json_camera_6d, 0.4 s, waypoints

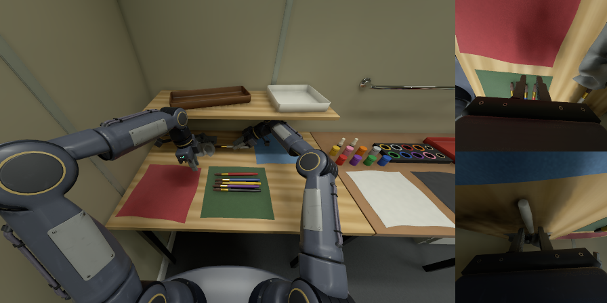R 41 -35 822, -77 43 47, -5 70 -71, 28. L -133 58 624, 17 73 66, 2 -67 74, 21. Base. Head 0 42. Camera 549, 0 -74 -67
{"right": {"position": [0.041, -0.035, 0.822], "rotation": [0.637, 0.572, 0.517, -0.048, 0.699, -0.714], "gripper": 0.028}, "left": {"position": [-0.133, 0.058, 0.624], "rotation": [-0.985, 0.114, 0.130, 0.020, -0.673, 0.740], "gripper": 0.021}, "base": [0.000, 0.000, 0.000], "head": [-0.001, 0.735]}

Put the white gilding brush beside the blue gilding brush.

{"right": {"position": [0.039, -0.032, 0.827], "rotation": [0.645, 0.584, 0.492, -0.046, 0.673, -0.739], "gripper": 0.028}, "left": {"position": [-0.133, 0.058, 0.623], "rotation": [-0.985, 0.114, 0.130, 0.020, -0.673, 0.740], "gripper": 0.021}, "base": [0.000, 0.000, 0.000], "head": [-0.001, 0.736]}
